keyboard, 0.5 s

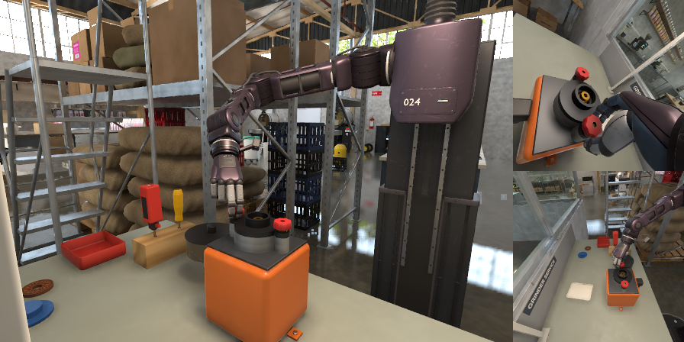R -48 187 558, -1 100 0, 18 0 -98, 33, tips 13 17 104, 20 62 105, 5 62 105, -8 33 55, -18 33 50. Base. Camera 409, 0 18 98, 100 0 0

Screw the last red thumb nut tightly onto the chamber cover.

> x26 thumb 2 27 -9 index -2 -18 -4 middle 0 -14 -3 ring 0 0 -5 little 0 1 -4
